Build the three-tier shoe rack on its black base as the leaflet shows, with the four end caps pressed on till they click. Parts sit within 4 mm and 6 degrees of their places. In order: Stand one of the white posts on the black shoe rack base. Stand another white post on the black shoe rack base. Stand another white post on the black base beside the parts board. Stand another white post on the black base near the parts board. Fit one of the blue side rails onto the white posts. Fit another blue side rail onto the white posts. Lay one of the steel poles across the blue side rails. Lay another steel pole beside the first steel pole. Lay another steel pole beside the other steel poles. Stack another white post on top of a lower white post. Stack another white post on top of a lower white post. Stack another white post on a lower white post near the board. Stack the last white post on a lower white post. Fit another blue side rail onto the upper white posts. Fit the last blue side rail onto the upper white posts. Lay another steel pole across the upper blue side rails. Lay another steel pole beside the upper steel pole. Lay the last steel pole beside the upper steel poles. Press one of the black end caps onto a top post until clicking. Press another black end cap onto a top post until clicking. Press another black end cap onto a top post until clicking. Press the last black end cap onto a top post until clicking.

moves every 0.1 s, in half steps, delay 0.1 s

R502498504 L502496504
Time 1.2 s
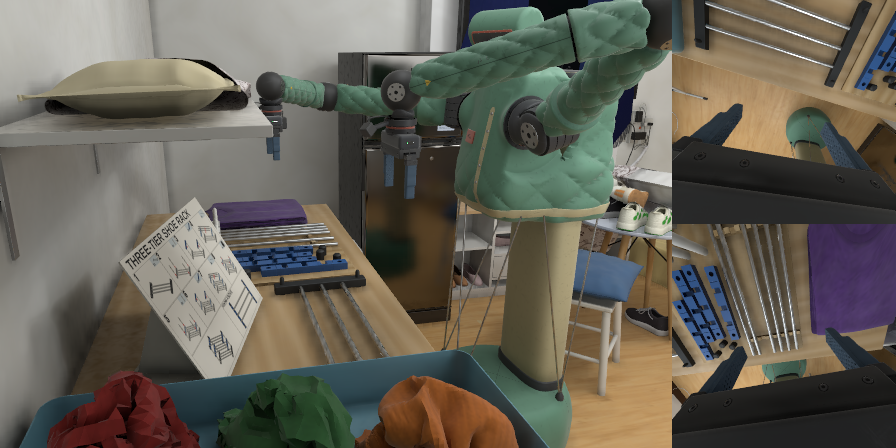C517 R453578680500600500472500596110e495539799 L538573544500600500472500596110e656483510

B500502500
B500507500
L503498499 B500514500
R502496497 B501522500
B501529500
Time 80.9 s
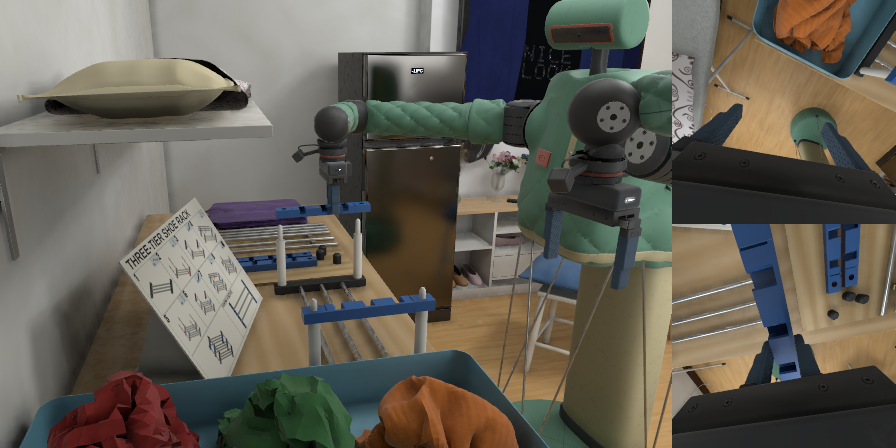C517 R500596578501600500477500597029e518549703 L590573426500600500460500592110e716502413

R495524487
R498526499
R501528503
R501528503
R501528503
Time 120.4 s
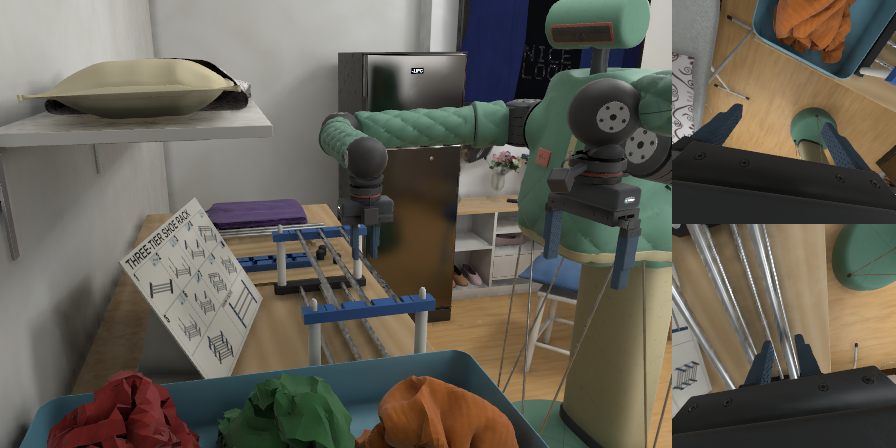C517 R518603525500600501597500523030e508551652 L590573426500600500460500592110e716501414

R455460544499484502512
R444470554501474503500
R437476561499468504500
R437482561498466506500
R433484563500464507500
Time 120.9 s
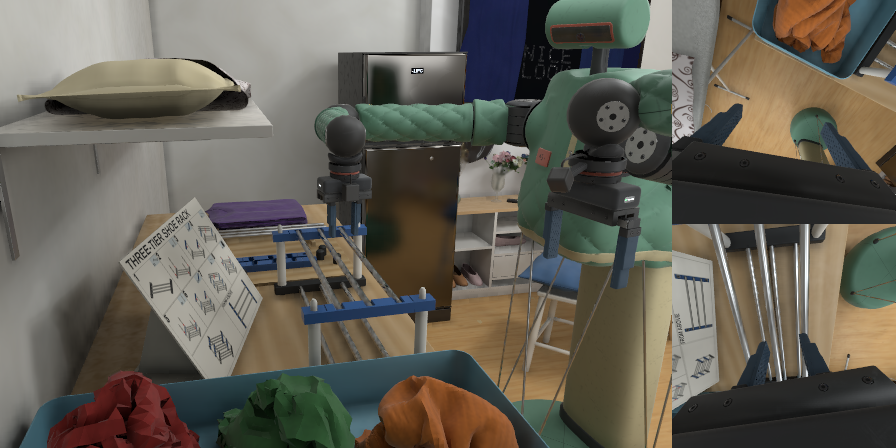C517 R505595536498600500592502540042e508547663 L590573426500600500460500592110e716501414

R435486560501464506500e506490548
R435490560501466506500
R434492561501466506500
R434494561501466506500
R431494562503464507500
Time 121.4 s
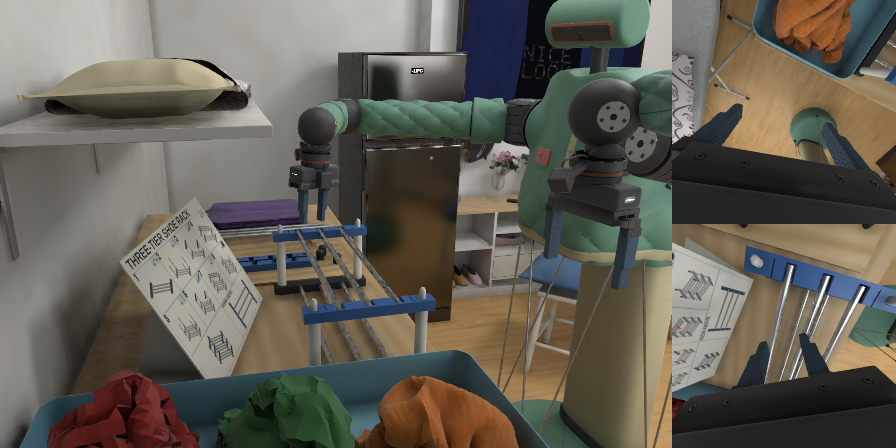C517 R487593553493600499573506568042e511545679 L590573426500600500460500592110e716501413

R432498560503464507500
R433502559503466507500
R433508556503466507500
R432516553503466507500
R433524549503466507500
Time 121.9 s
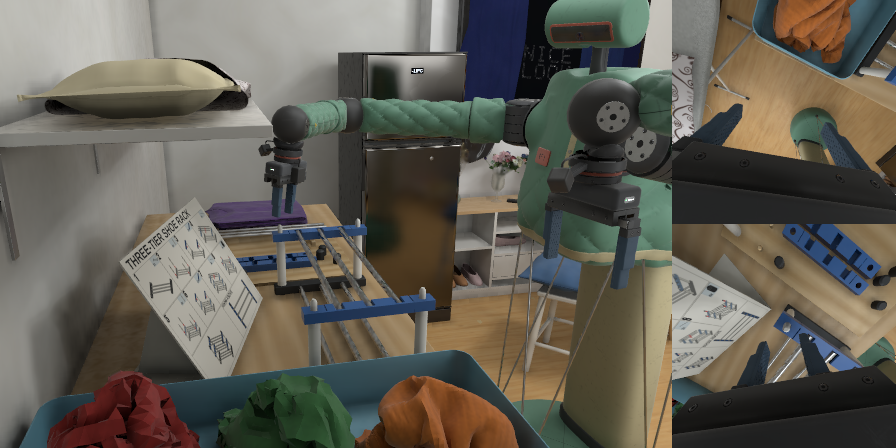C517 R468593568488599498546508588042e514545690 L590573426500600500460500592110e716501414

R431530545504466508500
R427532542504466508500
R427524540504466508500
R422516536504466508500
R420508535504466508500
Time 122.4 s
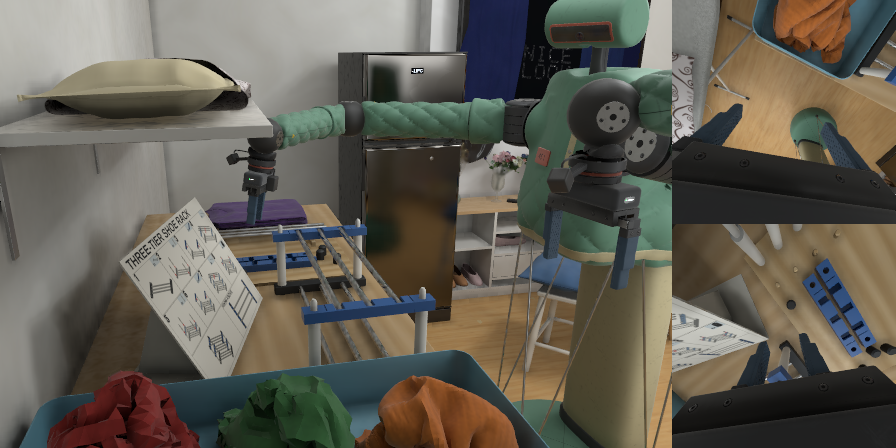C517 R446602581482598496512506599042e515549696 L590573426500600500460500592110e716501413

R420502532504466508500
R418498531504466508500
R422496529504470508500e490496472
R424494530505476506500
R433492527504486505500
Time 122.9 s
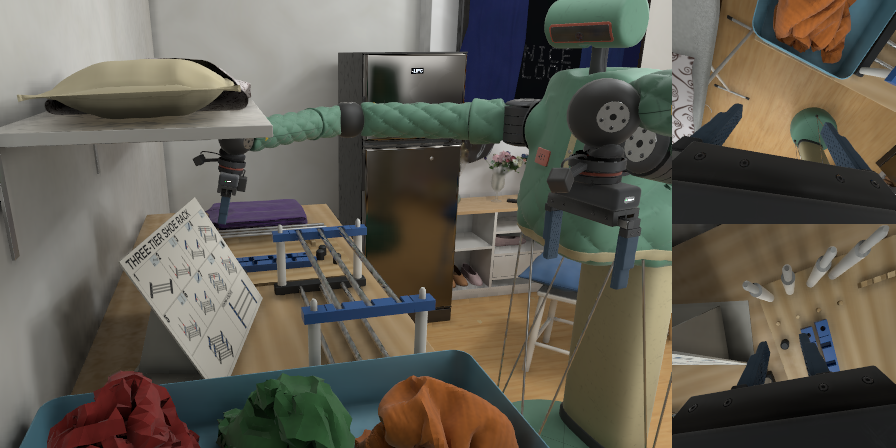C517 R426603588478597494484502599042e515549693 L590573426500600500460500592110e716501414

R453494519501494503500
R473496511
R488496507
R497496505
hold
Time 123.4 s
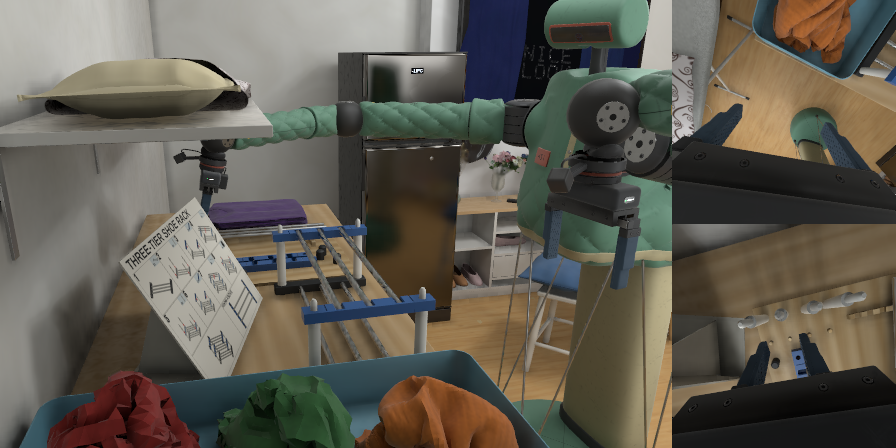C517 R415602593477597494477500597042e514548690 L590573426500600500460500592110e716501414

hold
hold
R497508501
R489520498
R476536496500498500500
R463544494
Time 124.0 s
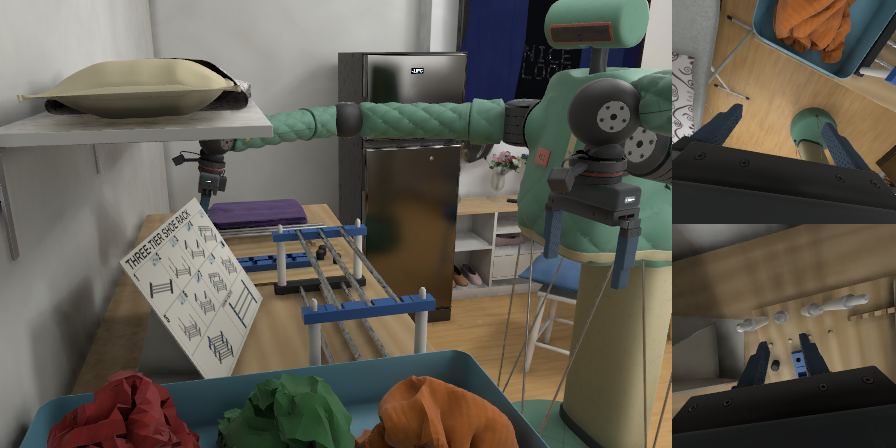C517 R413605592477597494477500597042e513549688 L590573426500600500460500592110e716501414

R461544493
R467540495501500503500
R482534498
R496530502
R503526502
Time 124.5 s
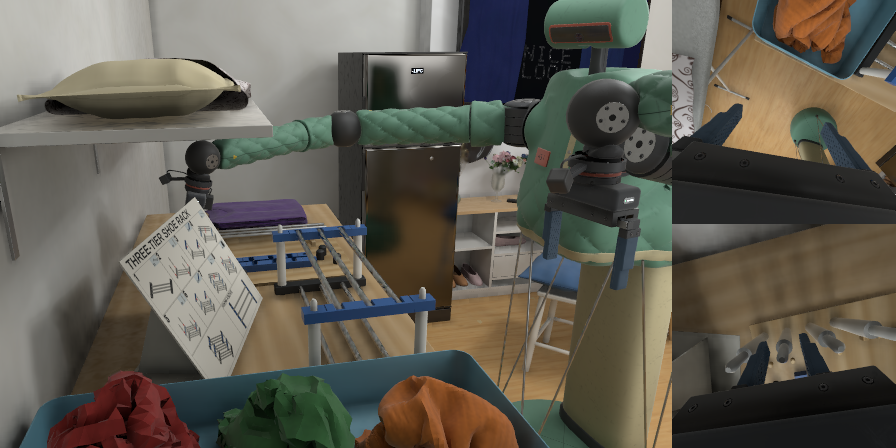C517 R404617590476597495477500597042e511556680 L590573426500600500460500592110e716501414

R503520502
R502510501
hold
hold
R501496503500500500460
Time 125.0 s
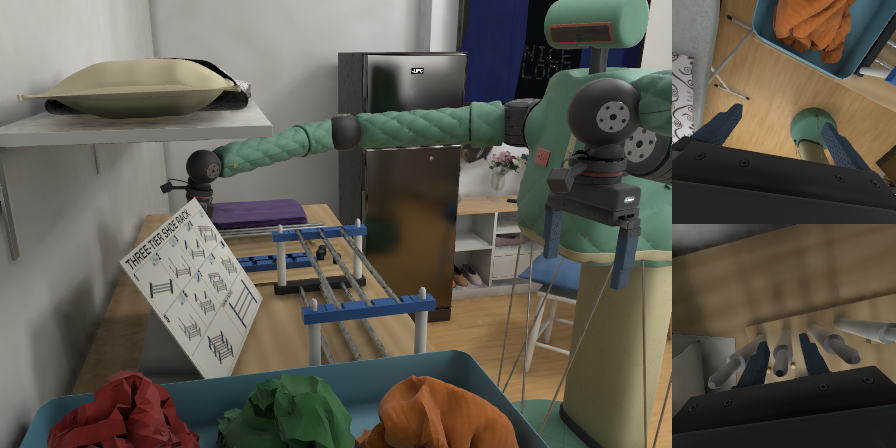C517 R405622590476597495477500597042e511557680 L590573426500600500460500592110e716501414

R501496503500500500460
R503496502500500500463
hold
hold
hold
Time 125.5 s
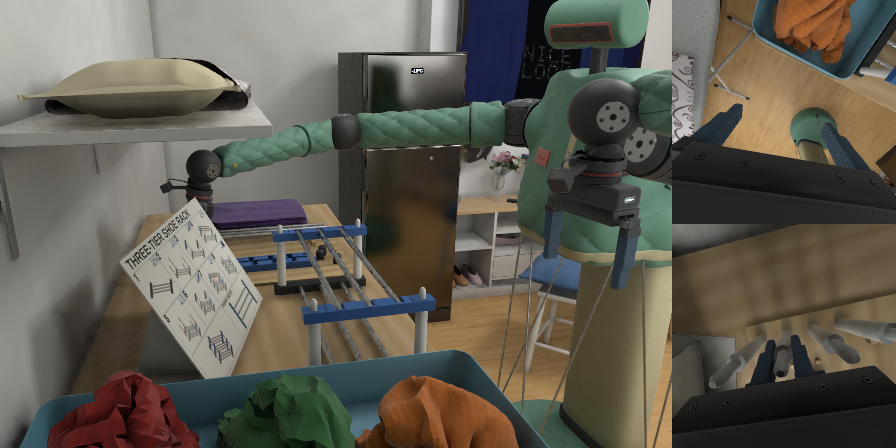C517 R405621590476597495477499597020e511557680 L590573426500600500460500592110e716501414

R501486503
R502472501
R506458502
R512452503
R532448500
R555450494
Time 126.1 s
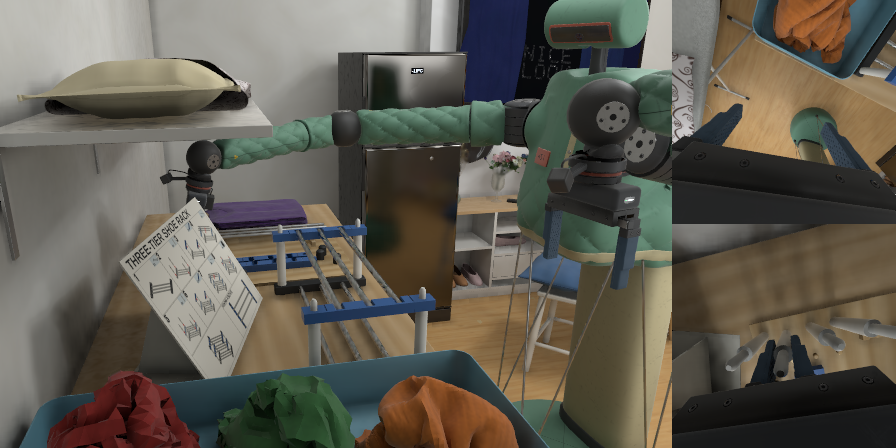C517 R406614590476597495477499597020e511554681 L590573426500600500460500592110e716501414

R576458482
R592468468
R597476457
R598482453
R597486447
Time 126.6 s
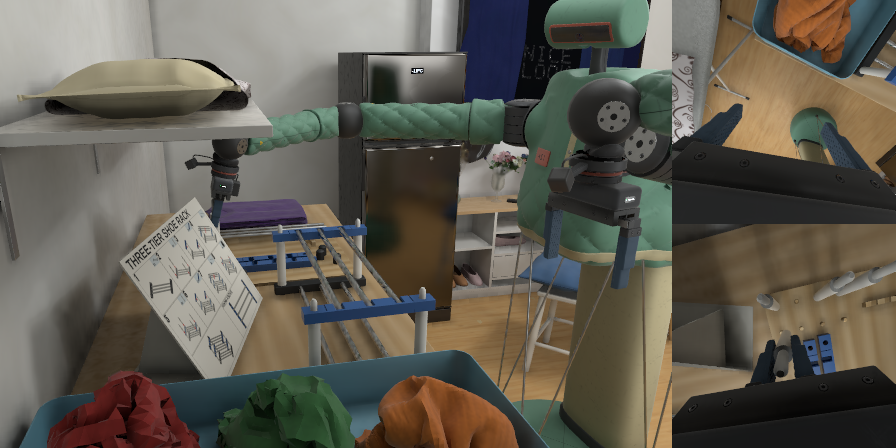C517 R426604583475597495477499597020e514549690 L590573426500600500460500592110e716501414

R594486444
R589482437
R585478430e489490456
R571474420e486488442
R562472414e483492425
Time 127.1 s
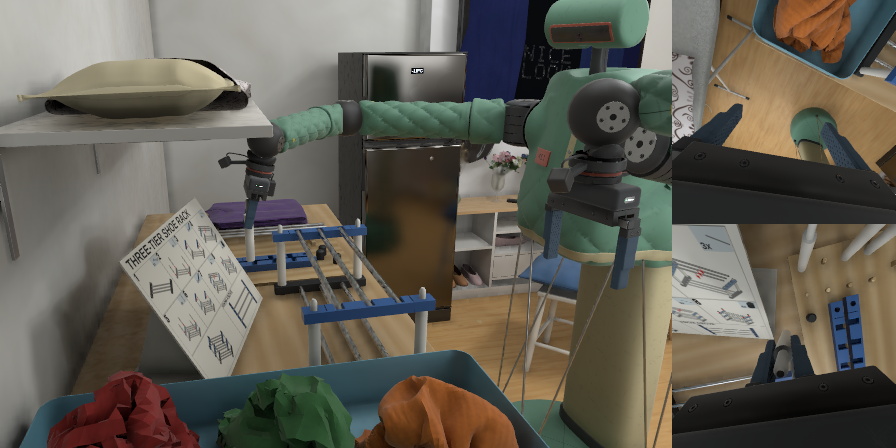C517 R450600566476597495477499597020e513546686 L590573426500600500460500592110e716502414

R555470409498500499500e483490418 Le486508493
R551470409
R548470409
R548466405
R549468407
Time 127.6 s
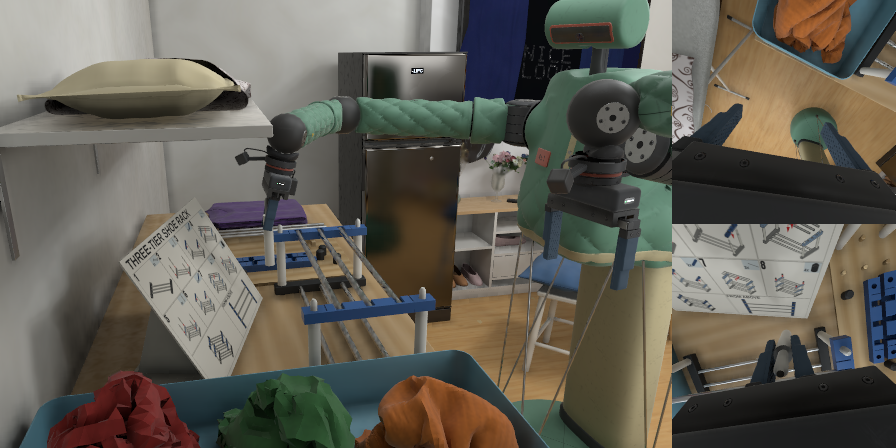C517 R465593541476597494477500597020e509542667 L590573426500600500460500592110e716502414

R546468408
R547468406
R546470408
R547468406
R548466405
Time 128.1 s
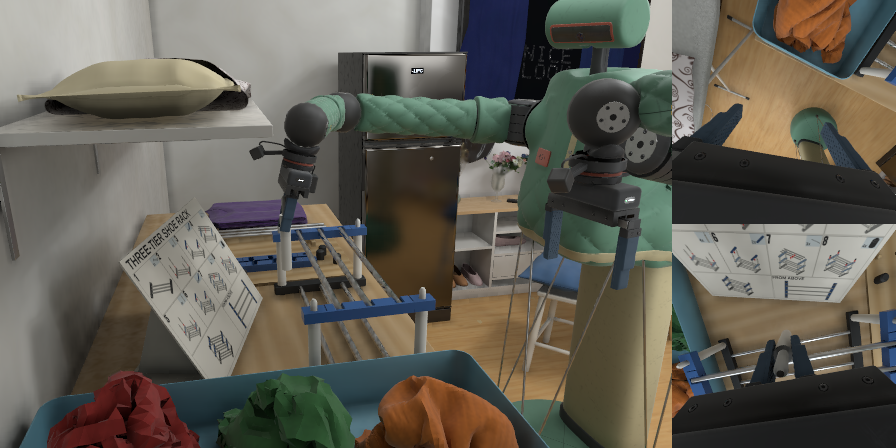C517 R477585515476597495477500597020e509538644 L590573426500600500460500592110e716501414

R547466406
R546468408
R547470406
R546470408
R541470419
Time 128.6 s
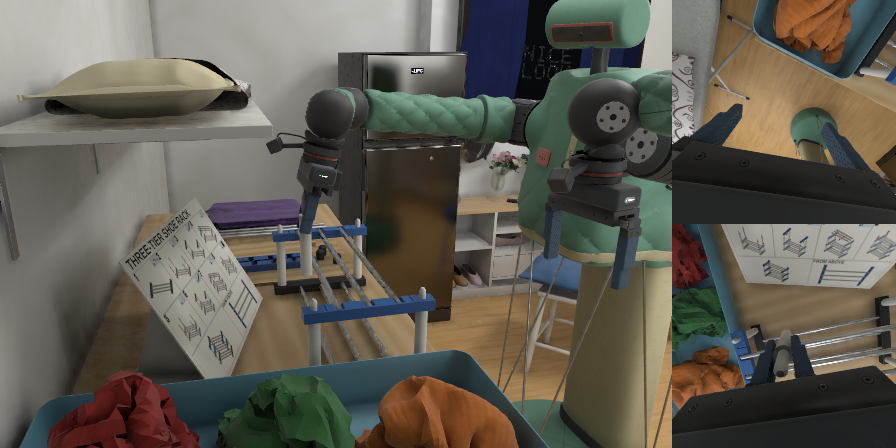C517 R489578488477597495477500597020e513533618 L590573426500600500460500592110e716501414

R535474434
R526482455
R515488474
R506492492
R503494499
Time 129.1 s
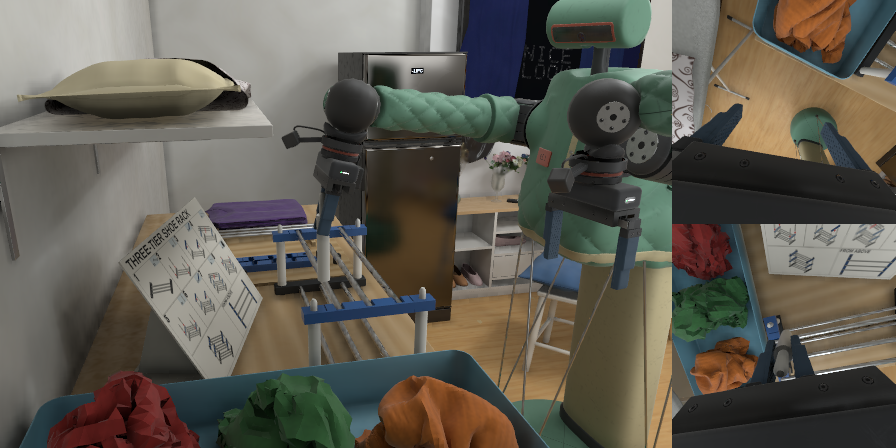C517 R497572471476597494477500597020e519529601 L590573426500600500460500592110e715501414

hold
hold
hold
R499498494
R494498484
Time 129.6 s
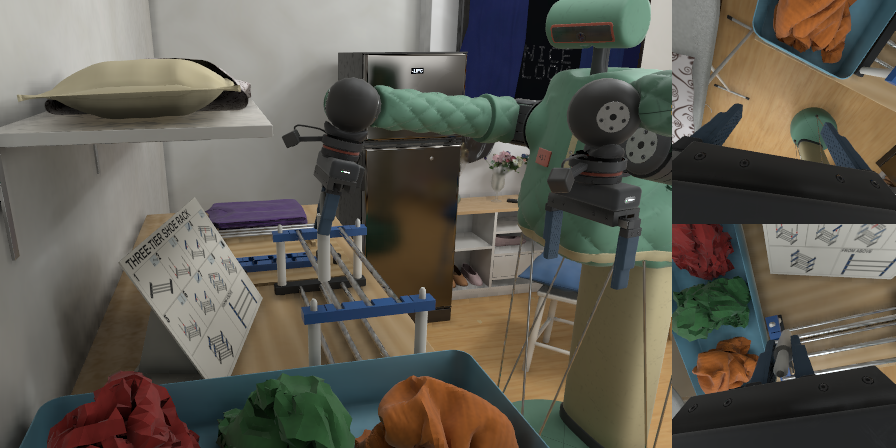C517 R497572471476597494477500597020e519529601 L590573426500600500460500592110e716501414

R489502470
R483506464
R485514468501500503500
R490518479
R497520491
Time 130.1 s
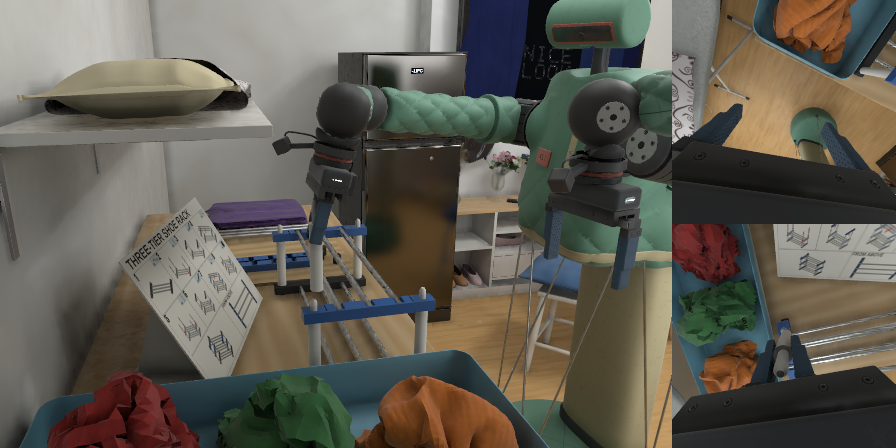C517 R493575463476597495477499597020e523530592 L590573426500600500460500592110e715501414

R499518502
R501518506
R502518504
R502518501
R502514501
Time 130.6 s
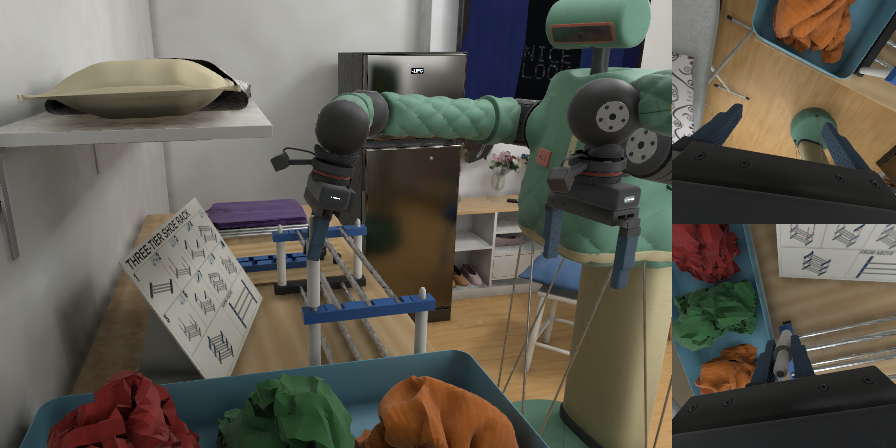C517 R493581462475597495477499597020e523534591 L590573426500600500460500592110e715501414

hold
hold
hold
R502500504500500500522
hold
hold
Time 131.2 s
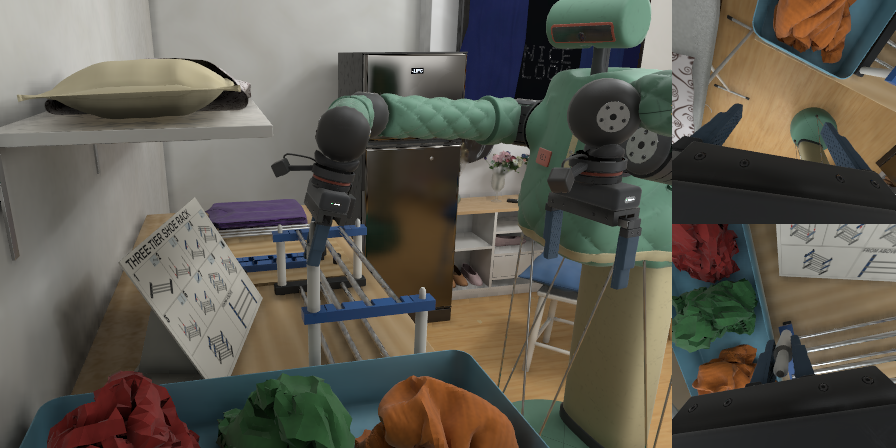C517 R493583462475597495477499597020e523534591 L590573426500600500460500592110e715501414

R501500503
hold
hold
hold
hold
